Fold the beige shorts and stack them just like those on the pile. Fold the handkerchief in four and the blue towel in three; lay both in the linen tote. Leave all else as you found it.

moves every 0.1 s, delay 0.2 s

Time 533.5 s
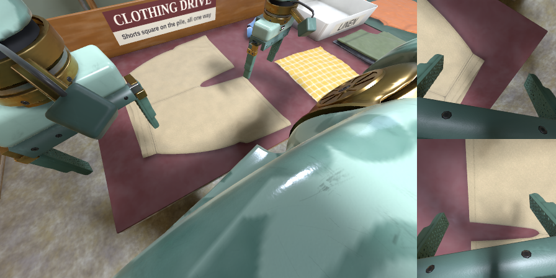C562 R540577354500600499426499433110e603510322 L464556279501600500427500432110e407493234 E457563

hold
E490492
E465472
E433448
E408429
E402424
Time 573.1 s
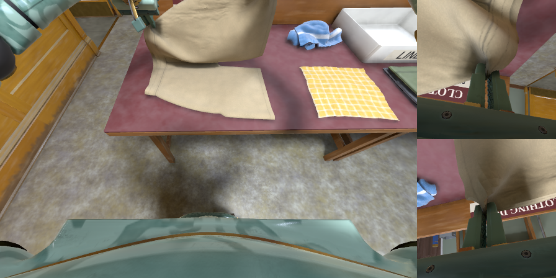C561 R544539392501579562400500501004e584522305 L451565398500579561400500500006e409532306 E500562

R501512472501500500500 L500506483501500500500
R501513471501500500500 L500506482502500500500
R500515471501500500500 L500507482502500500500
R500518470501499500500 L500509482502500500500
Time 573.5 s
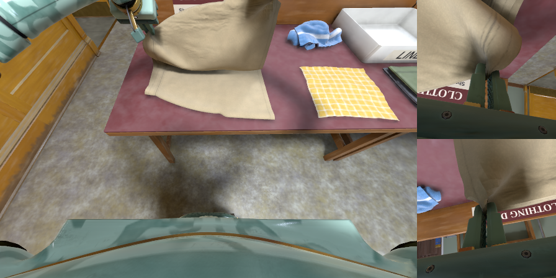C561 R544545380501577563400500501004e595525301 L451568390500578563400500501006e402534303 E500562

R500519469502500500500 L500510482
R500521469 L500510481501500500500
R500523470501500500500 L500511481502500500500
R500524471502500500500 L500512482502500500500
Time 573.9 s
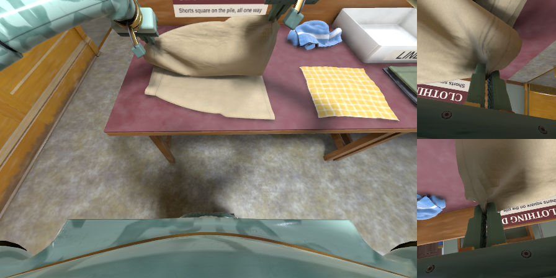C561 R543553367501576565400500501004e603529297 L450572383500576565400500501006e396536300 E500562

R500525472 L500512483502500500500
R500525473501500500500 L500512483502500500500
R500526475502500500500 L500513484502500500500
R501526476 L500513485
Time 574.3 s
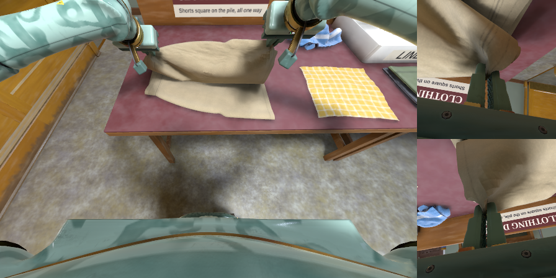C561 R543563357500574567400500501004e609534293 L450577377500574567400500501006e392539296 E500562

R500526478501500499500 L500513486502500500500
R500525481501500499500 L500512487e494503495
R500524483502500500500 L500512488501500500500
R500524484 L500511490501500500500
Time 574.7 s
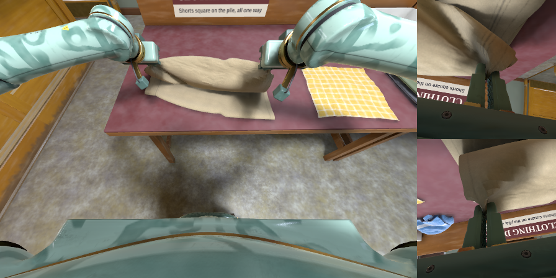C561 R543575347501572569400500501004e613539290 L450584370500572569400500501006e389542294 E500562

R500522486501500500500 L500510491501500500500
R500519489 L500509492501500500500
R500516491501500500500 L500508494501500500500
R500509494 L500505496
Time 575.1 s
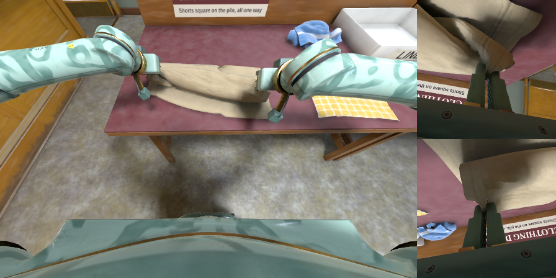C561 R543583342501571570400500501004e614545288 L450588367501571570400500501006e387544292 E500562

R500503497
hold
hold
hold
hold
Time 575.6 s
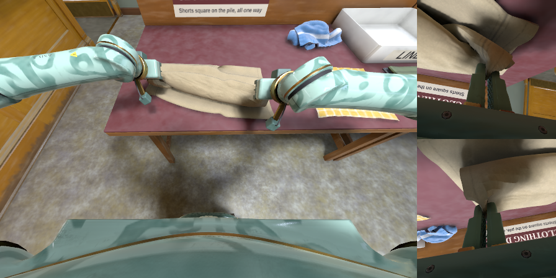C561 R543586340501571571400500501004e614547288 L450589366501571570400500501006e387545292 E500562

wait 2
R500494507501500500500 L500496504501500500500
R500488514502500500500 L500493508502500500500
R500484519503500500500e499491503 L500491511503500500500
R500481521503500500500 L500490513503500500500
R500479524504500500500 L499489515504499500500
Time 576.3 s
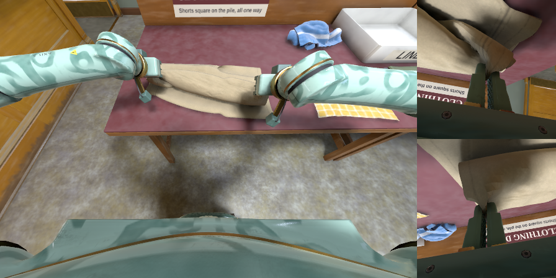C561 R543583344501570572400500501004e613545289 L450587369501570572400500501006e388544292 E500562

R500477527504499500500 L499488516504499500500
R501476529504499500500 L500486517504500500500
R500474530504500500500 L500485518504500500500
R500473532505500500500 L499485519505500500500
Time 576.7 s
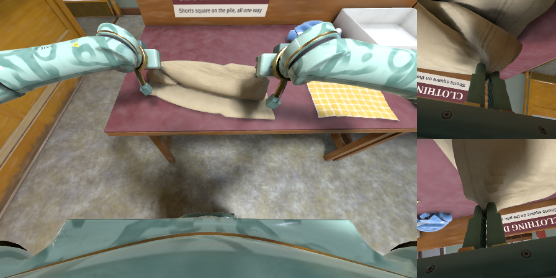C561 R544574356500566575400500500004e611542291 L450583375500566575400500500006e390543294 E500562

R500472533505500500500 L499485520505500500500
R500472534505500500500 L500485521505500500500
R500470534505500500500 L500484521505500500500e508494506
R500471534505500500500 L500484520505500500500
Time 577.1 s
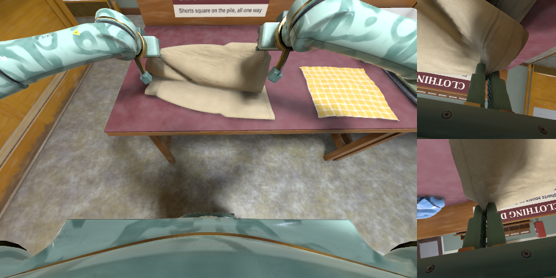C561 R544562372500561580400500500004e607539295 L450576385500560580400500500006e393543297 E500562

R500471534506500500500 L500484520505500500500
R501472532506500500500e486490509 L500485519505500500500
R501473531505500500500e485489509 L500485519505500500500
R500474529504500500500e485490508 L499486517505500500500
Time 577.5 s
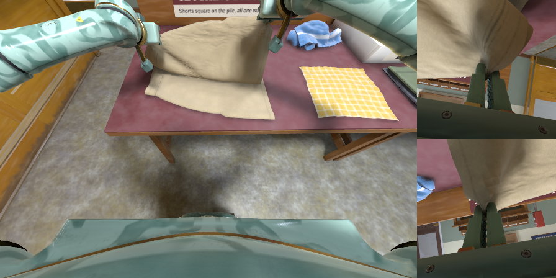C561 R544552385501556583400500501004e601535299 L450571393500556583400500501006e396541299 E500562

R500477528504500500500 L500487516504500500500
R500478525504500500500 L499488515504500500500
R500481522504500500500 L500489513503500500500
R500483519504500500500 L500490511503500500500
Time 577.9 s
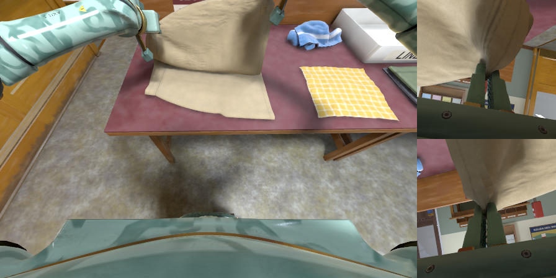C561 R544540399500551586400500501004e594531302 L450565402501550587400500501006e400540301 E500562

R500485516503500500500 L500491509
R500491509 L500495505502500500500
R501496502501500500500
hold
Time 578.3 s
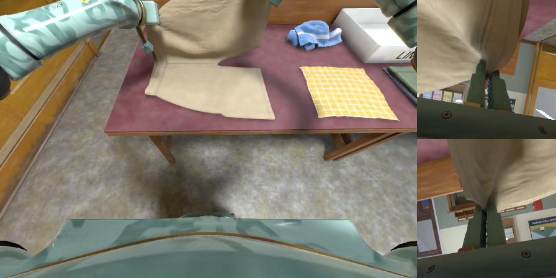C561 R544535406500547588400500500004e589529304 L451562406501547588400500501006e402539303 E500562

R500500498
R500504495 L499502497
R500508490 L499504495
R500512487 L500506493
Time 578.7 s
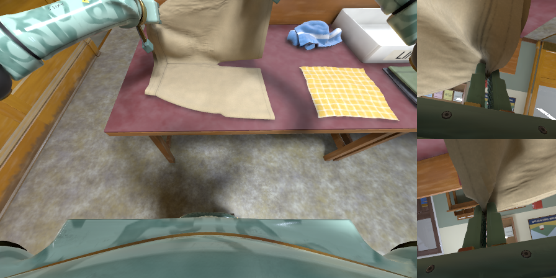C561 R544535406500547588400500500004e590530304 L450562406501547588400500501006e402540302 E500562

R501513486 L501506492
R500516484 L500508491
R500517482 L500509490
R500518481e514507493 L500509490
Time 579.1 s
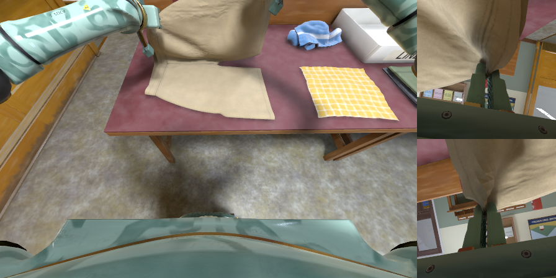C561 R544541400500547588400500500004e595533302 L450565403501547588400500501006e400542301 E500562

R500519480e514507493 L500509489e495502497
R501520480e513509493 L500511489e494502496
R500522479e513511492 L500511488
R500523477 L500512488
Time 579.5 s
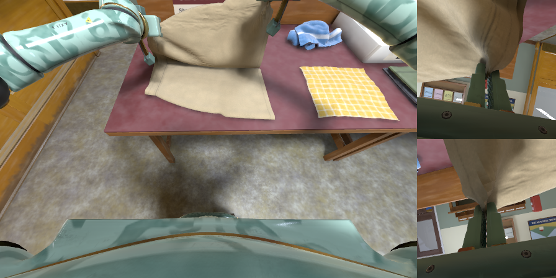C561 R544549392500547588400500500004e600537299 L450569399501547588400500501006e397543299 E500562

R500523477 L500512488
R500524477 L500512487
R500525476 L500512487
R501524476 L500512487
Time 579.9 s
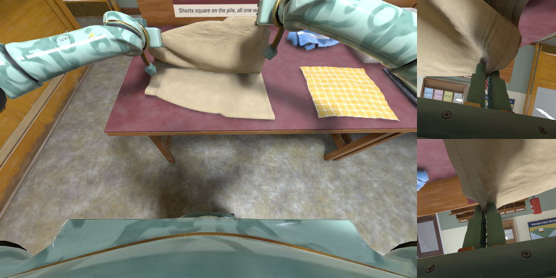C561 R544559383500547588400500500004e605542296 L450575394501547588400500501006e394546297 E500562

R500524476 L500512487
R500524476 L500513487
R500524477e507510492 L500512488
R500523477501500499500e507510492 L500512488
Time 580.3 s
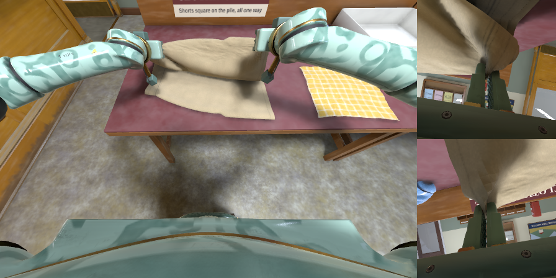C561 R544569373500547588400500500004e609548292 L450580389501547588400500501006e392550295 E500562

R500522478e505511493 L499511488
R500522479 L499511488
R500520480 L500510489
R500519481 L500510490
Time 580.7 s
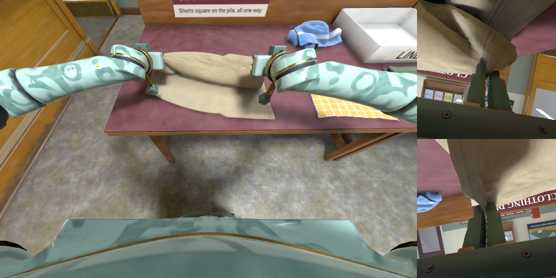C561 R544579363500546589400500500004e612553288 L450586384501547588400500501006e390552293 E500562

R500518483 L500509491
R500517484 L500508492
R500514485 L500508492e499501498
R501513487 L500507492
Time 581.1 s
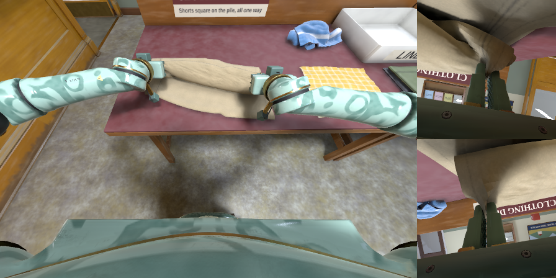C561 R544587356500546589400500500004e613558286 L450590380501547588400500501006e389555292 E500562

R500511489 L500505494
R500507493 L500503496
hold
hold
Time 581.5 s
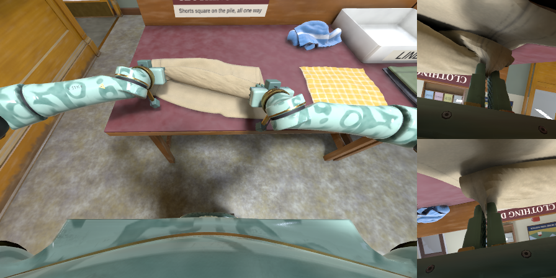C561 R544593351500547588400500500004e614561284 L450593377501547588400500501006e389556291 E500562

hold
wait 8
R500499499500500500536 L500500499500500500535
hold
hold
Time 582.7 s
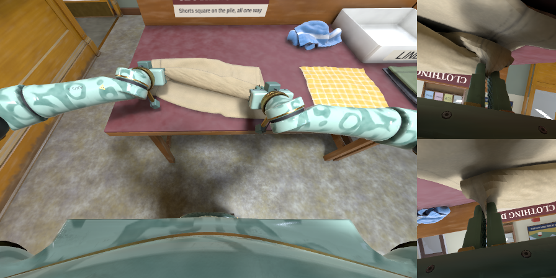C561 R544593350500547588400500500014e614561284 L450593377501547588400500501016e389556291 E500562

L500499500
hold
hold
R500499499499500500520 L500499498499500500519
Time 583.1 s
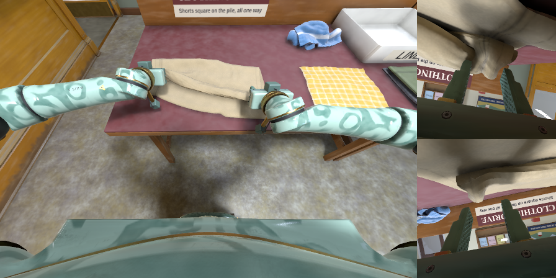C561 R544593350500547588400500500040e614561284 L450593377501547588400500501041e389556291 E500562

R502498493496500500500 L499497493497500500500
R504496487493500500500e506491499 L497495487494500500500
R506493481491500500500e507487498 L495494481490500500500
R506493479489500500500 L494494479489499500500
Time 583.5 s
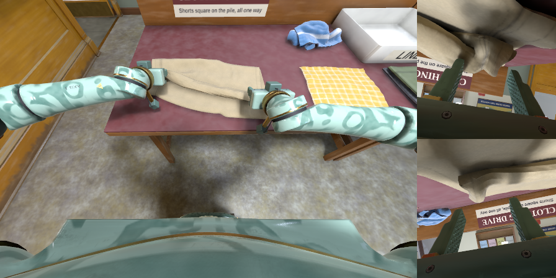C561 R545592348500551586400500500060e615559283 L450592374501551586400500501060e387554290 E500562

R506494480489501500500 L494493481490499500500
R506494484491501500500 L494494483490500500500
R509491491492500500500 L491492489491500500500
R514488496492500500500 L487488494492500500500
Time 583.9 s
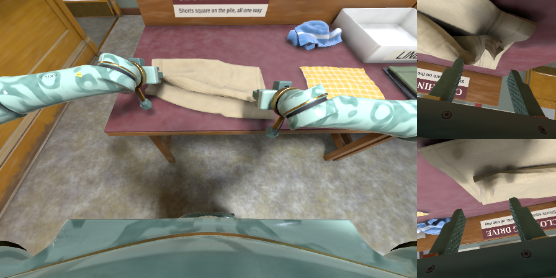C561 R547590340501563577400500501060e618554282 L447590366500563577400500500060e384549288 E500562

R519484498491500500500 L483483497492500500500
R523481499490500500500 L478481496491500500500
R526478498489500500500 L475479495489500500500
R528477498488501500500 L474477495488500500500
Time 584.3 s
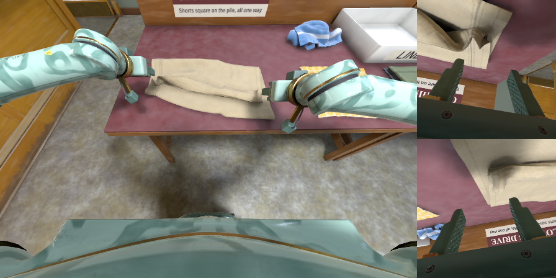C561 R555583339500573569400500500060e623547277 L440583364500572569400500500060e380543285 E500562

R529476498488501500500 L474476495487500500500e494479493
R529476498488500500500 L474476495487499500500
R527477498488500500500 L475477494488499500500
R525479498489500500500 L477479495489500500500
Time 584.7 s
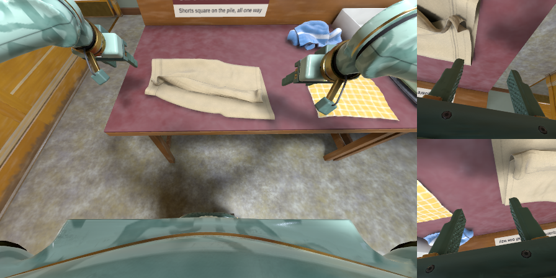C561 R567574338500583555400500501060e628539271 L429574363501583555400500500060e377535282 E500562

R520483498491500500500 L480483496491500500500
R516486498493500500500 L484486497493500501500
R510492499496500500500 L491492498496500501500
hold
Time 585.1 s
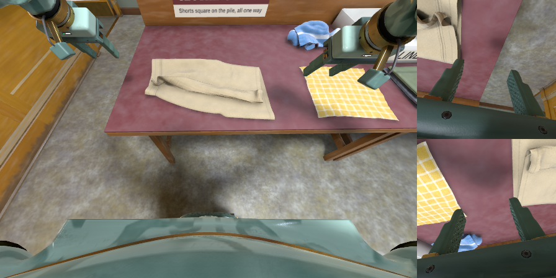C561 R576566337500590543400500500060e629535268 L420566361500590543400500501060e376531281 E500562

hold
hold
L500499499
hold
R495501503499501500540 L505501502499500500540
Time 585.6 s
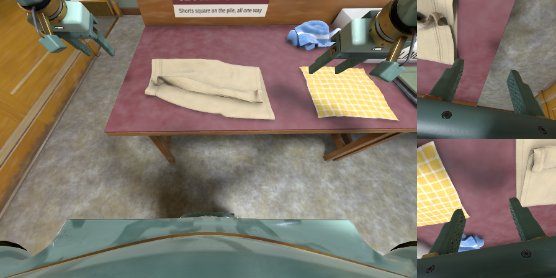C561 R577565338500591542400500500060e629535268 L420565361500591542400500501060e376531281 E500562

R487505508497502500540 L513505506498502500540
R480509515495502500530 L522510511497503500540
R474512519494503501500 L528513514496504500519
R470514521493503501500 L533513516495505501500
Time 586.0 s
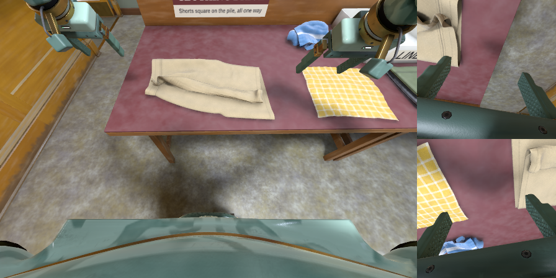C561 R572568341501592538400500503104e625534275 L425568363501592540400500503101e380531285 E500562

R466515523492504501500 L536514517495505501500
R463516525491504501500 L539516518494505501500
R462517527491504501500 L541517519494506501500
R462517527491504501500 L541516519494506500500
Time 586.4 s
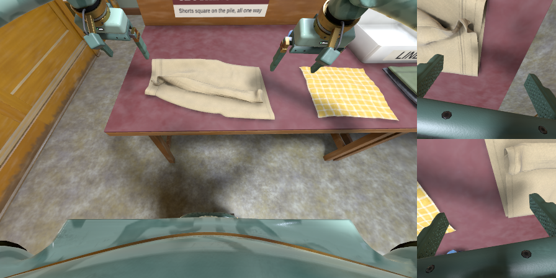C561 R558574351501596527400499508110e612534291 L440574371502595531401499510110e393532297 E500562

R463516526492504501500 L540516519495506500500
R464515524493504501500 L537515518495506501500
R468514522493503501500 L535513517496505501500
R472512519494503501500 L531511515496504500500
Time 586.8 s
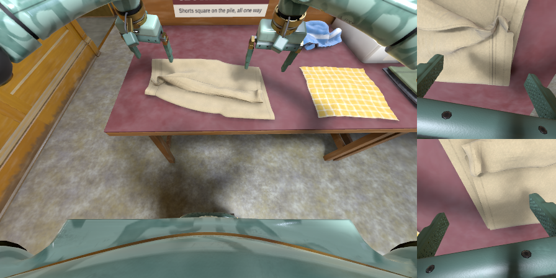C561 R542581362502599513401500515110e592535304 L457582379504597522402499519110e413535307 E500562

R476510516495502501500 L526509512497504500500
R483512511497501500500 L517511508498503500500
R491517504499501500500 L509516503
R497524499 L504523499
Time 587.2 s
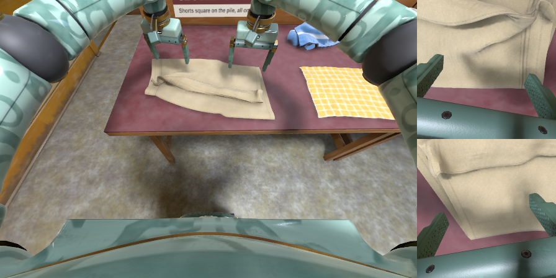C561 R532588370502600505402501518110e575537309 L468588384505599516403500525110e430537311 E500562

R498529498 L502528497
R498530498 L501529497
R498527498 L501525498
R499518498 L501517498
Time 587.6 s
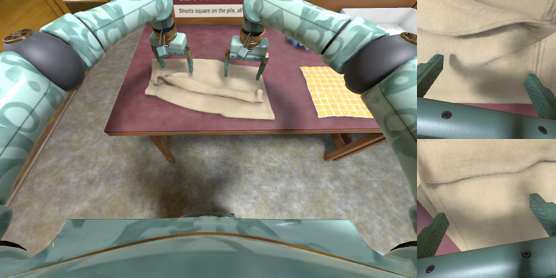C561 R531599369501600505402500518110e575544309 L469598383505599516403500525110e430543311 E500562

R500508498 L501508498
hold
L500499499
hold
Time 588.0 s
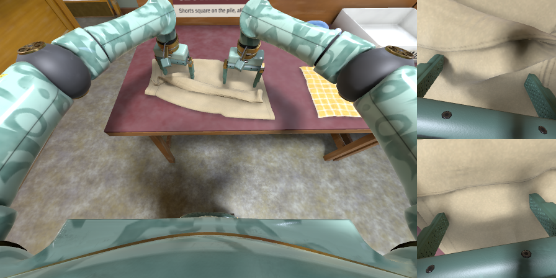C561 R531604369501600505402500518110e575547309 L469603383505598517403500525110e430546311 E500562

R500497497 L500497497e496495500
R499494492 L499495492
R499493488 L498494488500500501500
R500496486 L497497485499500501500
R500499484 L497498484498500500500
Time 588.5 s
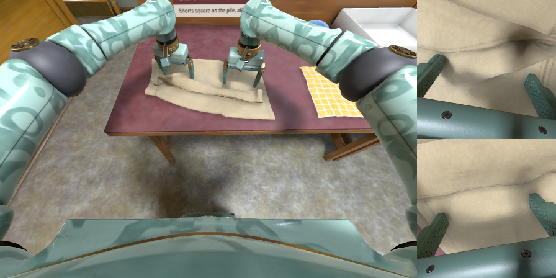C561 R531602367501600505402500518110e577546308 L469602381504598517403500525110e426544310 E500562

R500499481499500501500 L496499482498500500500
R500499478 L495499479498500501500
R501499476499500500500 L495500476497500501500
R500500474 L495499474496500500500
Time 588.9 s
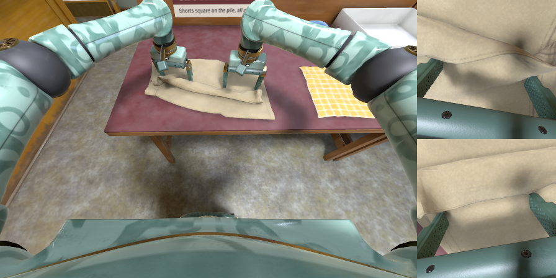C561 R531602359501600505402500518110e584546306 L468601374503599515403500525110e419543309 E500562

R500500472499500500500 L494499473496500500500
R500499471498500500500 L493499472497500501500
R500499471 L494500471496500501500
R500500470 L494500471496500501500
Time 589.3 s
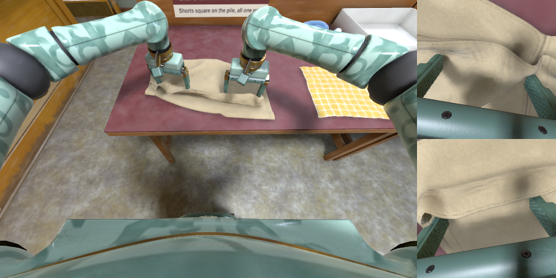C561 R531602347501600503402500518110e590545304 L465601362502599510403500525110e410542306 E500562

R500500470499500501500 L494500472496500501500
R500499471498500501500 L494499472496500501500
R500499473 L494499474
R500500475 L494500476497500501500
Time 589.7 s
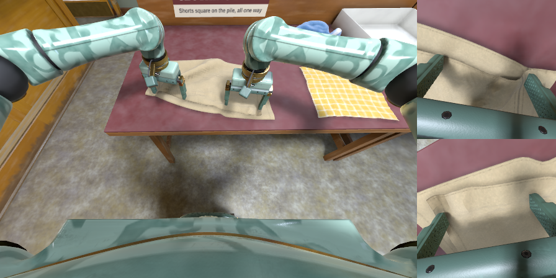C561 R531602336500600503402499518110e596544302 L462601351501600506403499525110e404541303 E500562

R500500477499500500500 L495500478497500501500
R500500480 L497499481497500500500
R500500483 L497499483497500500500
R502494488499500500500 L496494487
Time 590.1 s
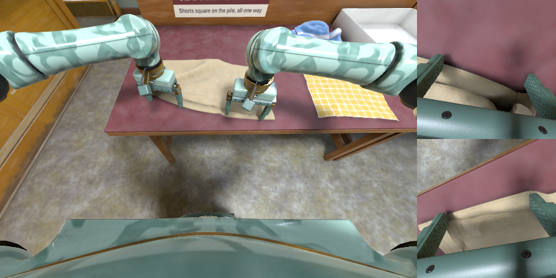C561 R530602325500600501402500518110e599543300 L460601341500600502403500525110e399540301 E500562

R506484494 L494485493
R510473497 L492474497
R514465498 L491466498
R516462498 L490463498
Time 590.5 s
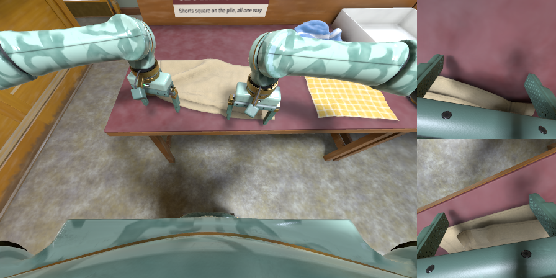C561 R532598322500600500402500518110e602539298 L458597337500600500403500525110e396536299 E500562

R516461499 L490462498
R514465499 L491465498
R513470499 L492470498
R509479499e505492495 L494480499
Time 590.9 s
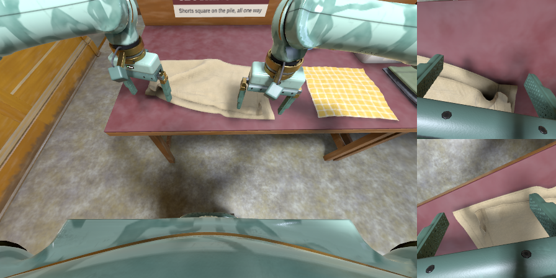C561 R539582321500600500402500518110e607528294 L454582337500600500403500525110e393527296 E500562

R504490499e502497498 L497490499
hold
hold
hold
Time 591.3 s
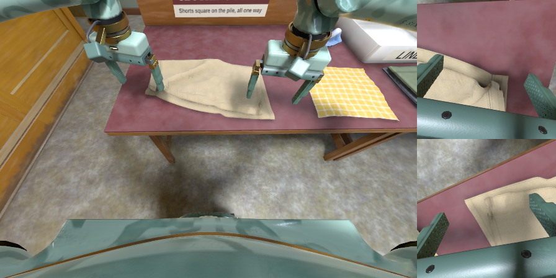C561 R542575321500600500402500518110e608525292 L452575336500600500403500525110e392524295 E500562

hold
R500499500
L500501500
hold
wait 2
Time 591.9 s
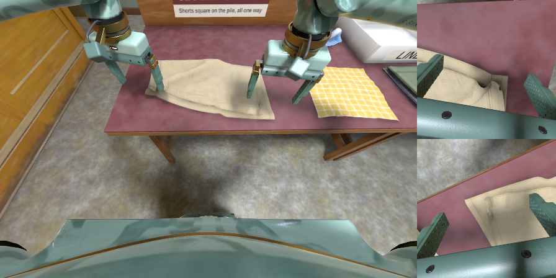C561 R542575321500600500402500518110e608525293 L452575337500600500403500525110e392524295 E500562

R499505503500500500460 L500505509500500500460
R497512508500501500460 L499511521500500500460
R495518513500502500460 L498517532500500500460
R495520515500503500460 L498519537500499500460
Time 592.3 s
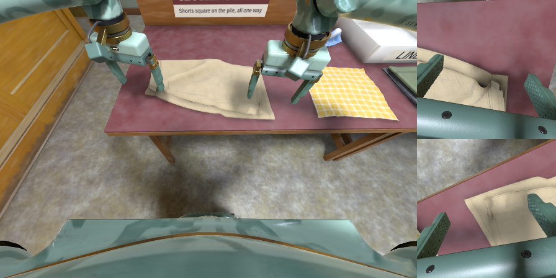C561 R541577323500600500402500519069e607527294 L452577341500600500403500525075e394526297 E500562

R495520515501503500460 L498519538501499500460
R495520515501503500483 L498519537501500500474
R496517513 L498517533
R496515511500501500500 L498515527
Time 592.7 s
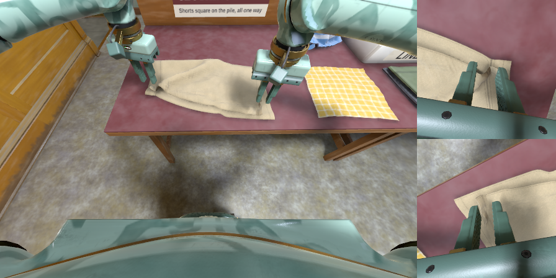C561 R539585328500600500403500522012e604532297 L451585355500600499403500524014e402532303 E500562

R498515507 L498514518
R499517504 L498515509
R500520503 L498518506
R500522504501501500500 L498520506
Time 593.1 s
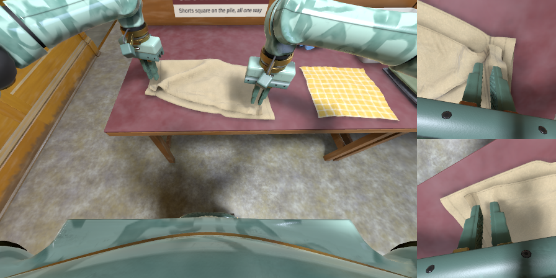C561 R538593333500600500403500524012e601537298 L450593365500600499403500524012e408537306 E500562

R500521504 L498520506
R500517503 L498516505
R500510502 L499509503
R500503500
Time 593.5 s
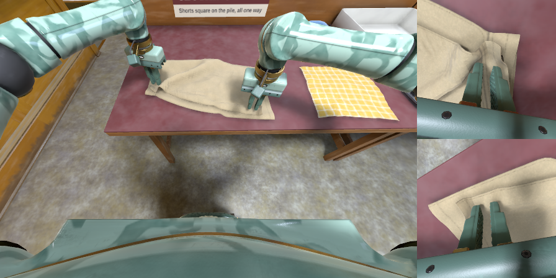C561 R538601334500600500403500525012e601542299 L449600367500600499403500524012e410542306 E500562

hold
hold
hold
R500500499 L500500499
